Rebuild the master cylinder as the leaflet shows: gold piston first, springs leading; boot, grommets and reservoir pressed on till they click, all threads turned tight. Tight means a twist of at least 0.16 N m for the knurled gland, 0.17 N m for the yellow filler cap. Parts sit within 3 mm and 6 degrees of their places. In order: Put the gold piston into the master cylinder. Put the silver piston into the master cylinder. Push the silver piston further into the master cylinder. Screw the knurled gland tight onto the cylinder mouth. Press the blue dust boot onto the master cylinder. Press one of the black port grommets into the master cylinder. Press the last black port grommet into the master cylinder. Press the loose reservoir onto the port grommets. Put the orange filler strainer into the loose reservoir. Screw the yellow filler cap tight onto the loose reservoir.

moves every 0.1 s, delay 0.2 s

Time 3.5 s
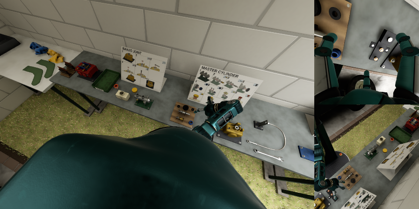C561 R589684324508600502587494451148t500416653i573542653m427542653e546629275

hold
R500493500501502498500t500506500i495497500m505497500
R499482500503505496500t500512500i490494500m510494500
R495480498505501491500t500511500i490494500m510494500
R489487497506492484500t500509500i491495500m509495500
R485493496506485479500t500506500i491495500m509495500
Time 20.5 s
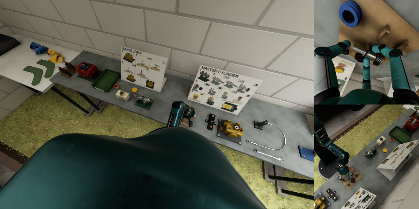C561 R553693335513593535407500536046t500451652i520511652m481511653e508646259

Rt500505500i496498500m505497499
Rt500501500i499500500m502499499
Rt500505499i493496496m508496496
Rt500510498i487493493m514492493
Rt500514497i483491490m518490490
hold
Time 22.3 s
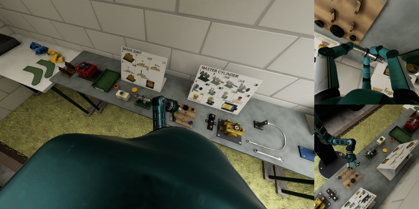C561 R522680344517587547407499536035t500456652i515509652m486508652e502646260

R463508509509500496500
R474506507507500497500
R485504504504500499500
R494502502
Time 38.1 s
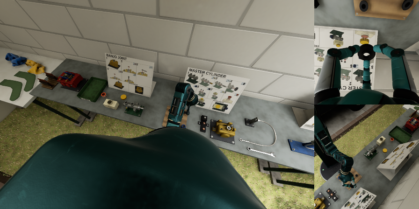C561 R548665349506586551421473555040t500472652i524514652m474515652e512642273

R462506495504481522500i484492493m518494493
R462507495504483524500i484492493m519494493
R461508494503485526500i484492493m519495493
R461509494501487527500i484492493m519495493
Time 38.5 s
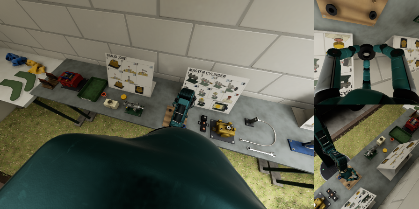C561 R533666347472580553419451532040t500472652i524514652m474515652e513643269

R461511494498489527500i484492493m519495493
R461513495496490528500i484492493m519495493
R459514495493492528500i484492493m519495493
R458515496490493527500i484492493m519495493
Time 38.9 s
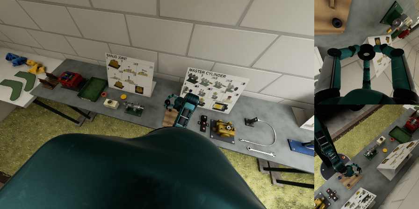C561 R513670344431558544443420516040t500472652i524514652m474515652e514644266

R455518495489493527500i484492493m519495493
R453520494490495527500i484492493m519495493
R454522493492497525500i484492493m519495493
R459521494494499523500i484492493m519495493
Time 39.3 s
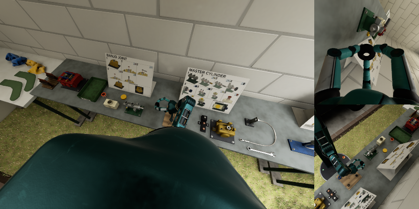C561 R494676341409530529477406523040t500472652i524514652m474515652e514643269

R468517495496500518500i484492493m519495493
R478513496497500512500i484492493m519495493
R488507498i484492493m519495493
R496503499i483492493m519495493
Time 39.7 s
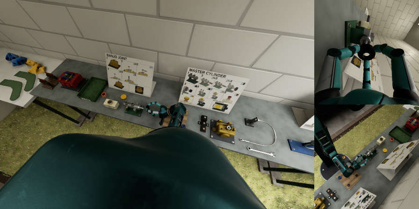C561 R478683339403503526506405530040t500472652i524514652m474515652e513643271

R500501500500500500500i483492493m519495493
Ri483492493m519495493
R500500500i483492493m519495493
Rt501513495i483492493m519496493
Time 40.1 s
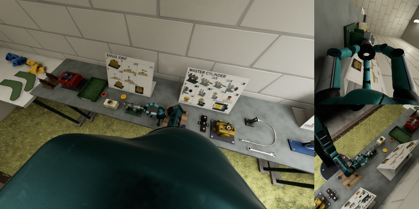C561 R476684339403500526508405531040t500472652i524514652m474515652e512642272

R498500500i483492493m519496493
R495500501500501500500i483492493m519496493
R494500502i483492493m519496493
R495500502i483492493m519496493
R495500503i483492493m519496493
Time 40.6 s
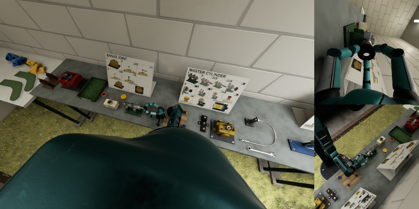C561 R474684339404500527509405531040t500472652i524514652m474515652e512643271

R494500502499500499500i483492493m519496493
R494500502i483492493m519496493
R495500501i483492493m519496493
R495499501i483492493m519496493
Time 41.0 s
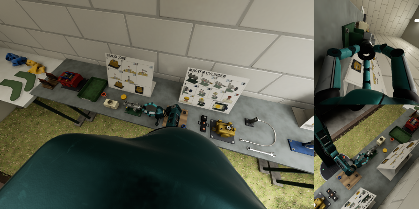C561 R472684340404501527508406532040t500472652i524514652m474515652e511643271

R494499501i483492493m519496493
R494500502i483492493m519496493
R495500502i483492493m519496493
R495500502i483492493m519496493
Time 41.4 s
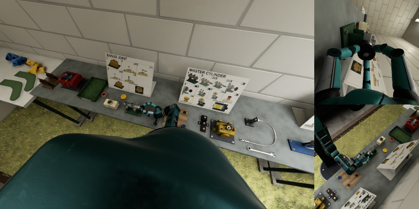C561 R470684340404501527508406532040t500472652i524514652m474515652e510643272

R494500501i483492493m519496493
R494500501i483492493m519496493
R495500501i483492493m519496493
R495499502i483492493m519496493
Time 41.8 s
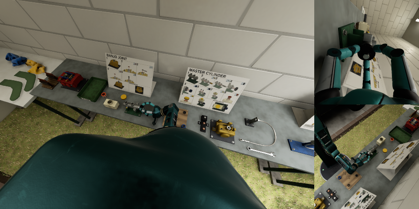C561 R467684341404501527508406532040t500472652i524514652m474515652e509643272

R494499502i483492493m519496493
R500500500i485493494m519497493
Ri486494494m519497493
Rt501513495i483492492m519497493
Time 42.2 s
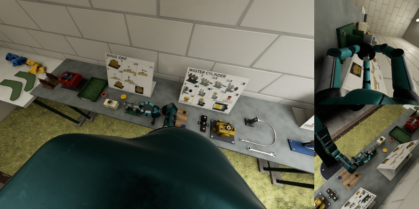C561 R465684342404501527508406532040t500472652i524514652m474515652e508643272

Rt501513495i484493493m519497493
Rt501513495i485493494m519497493
Rt501513495i485493494m519497493
Rt501513495i484493493m519497493
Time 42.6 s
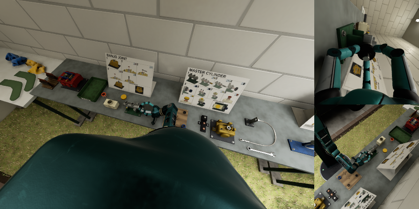C561 R466685342404501527508406532040t500472652i524514652m474515652e509643272

R500499500492500503500t501513495i484493493m519497493
R500499500480501506500t501513495i485493494m519497493
R500500500472501508500t501513495i483492493m519497493
R500500500470500508500t501513495i484493493m519497493
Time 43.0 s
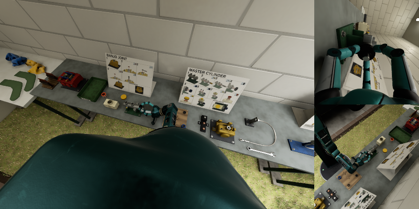C561 R466684342404501527509407536040t500472652i524514652m474515652e509642273

R500500500479499506500t501513495i485494494m519497493
R500500500491500503500i486494494m519497493
R500500500498500500500i485493494m519497493
Rt501512495i483493493m519497493
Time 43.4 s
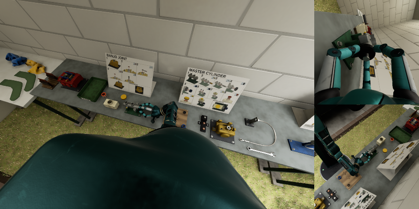C561 R466684341404500527519429568040t500472652i524514652m474515652e512638283

Rt501511496i485493494m516495495
R499499500505499497500t500505499i493497498m508499498
R499498500511498493500t500499500i501500500m501500500
R498497501515498491500m499500500
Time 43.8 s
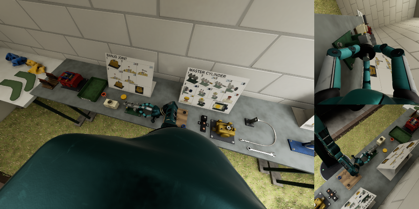C561 R466684342404501527518429568041t500472652i524514652m474515652e511638282

R497496501516498490500t500499500i502501500m499501500
R496496501516498490500t500499499i502501500m499501499
R497495501516498490500t500498499i504502500m497502499
R497495502516498490500t500491499i509505500m491505500
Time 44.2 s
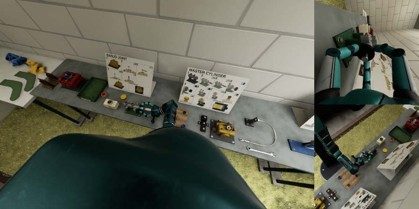C561 R465683342403509524505415552046t500468653i525515652m472516652e509642275

R496494503515497491500t500485500i513508501m487507501
R495494503515497491500t500483499i513507500
R495493502516498490500t500490500
R494492501516498490500t500498500
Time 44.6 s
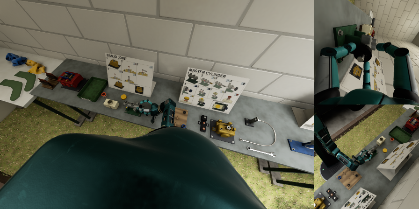C561 R464681343404517524490405531070t500455652i536521653m462522652e506644270

R493491501515498490500t500503501
R493491494511498493500
R494490487t500505500
R494485485t500508500
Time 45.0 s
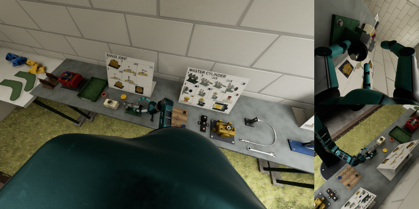C561 R462679343407525525477403511082t500448652i542524652m459524653e504645265

R495478488t500511500
R499475499t500512499
R503476512t500512499
R506484523t500508499
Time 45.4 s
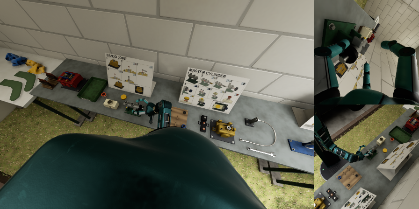C561 R459672337407527525474404507083t500448653i542524652m458524653e503647259

R507493530
R507506527t500499500
R506515521t500497500
R503521509t500494501
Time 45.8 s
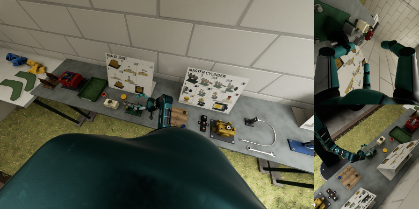C561 R461667345407526525475404507075t500460652i542524652m458524653e504644268

R500524497t500491502
R497522486t500489502
R494517477t500488501
R491507469t500492500
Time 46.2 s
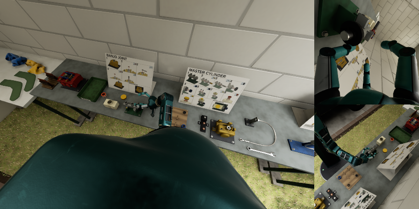C561 R463673350407526526475403505074t500460651i542524652m458524653e505644270

R493495470
R495486476t500504500
R498479486t500508500
R500477500t500510500
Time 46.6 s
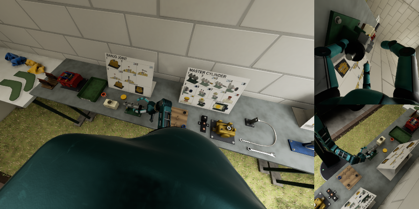C561 R460676339407526526474404506086t500442653i542524652m458524653e504647259

R503478513t500510499
R506484523t500509499
R508492531
R507506529
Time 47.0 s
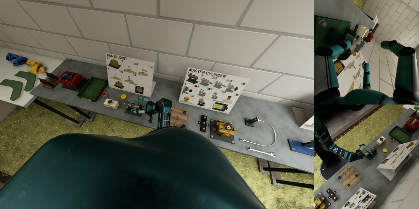C561 R460668339407527525475404508078t500454652i542524652m458524653e504646264

R506516523t500496501
R503523510t500493501
R499525497t500491501
R496521485t500491501
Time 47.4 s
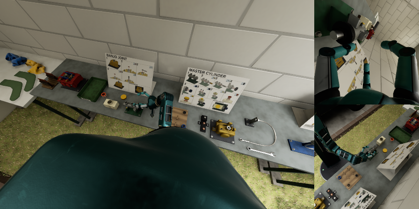C561 R463670349407526525475403507075t500459651i542524652m458524653e505643270

R494516476t500490501
R492507470
R493496471
R495486477t500506500
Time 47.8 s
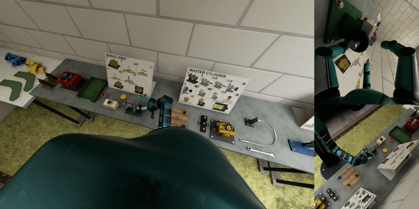C561 R461678344407526526474403506084t500445653i542524652m458524653e504645262

R497479486t500509500
R499483495t500510500
Rt500511500
Rt500508499
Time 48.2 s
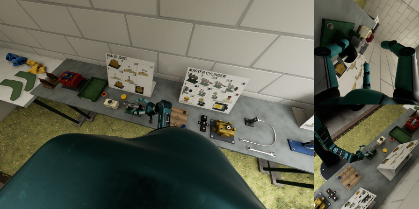C561 R459672337407526525475404507084t500446653i542524652m458524653e503647258

R500499502t500506499
hold
R501499502
R502493508t500501500
